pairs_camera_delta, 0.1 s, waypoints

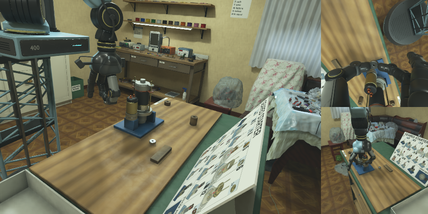R -193 -23 709, -9 92 37, -58 -35 73, 16, tips 0 -22 158, 30 97 176, 0 18 161, -30 96 175. Base. Camera 426, 10 -92 -38

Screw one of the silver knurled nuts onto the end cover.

position x=+69 y=-114 z=+56 rotation rx=+2.3 ry=-17.1 rz=-6.9 grip=-15 thumb thumb_x=+0 thumb_y=+5 thumb_z=-3 index index_x=+0 index_y=-1 index_z=+0 middle middle_x=+0 middle_y=-8 middle_z=-3 ring ring_x=+0 ring_y=+0 ring_z=+0 | base forward=+0 left=+0 turn_left=+0.0
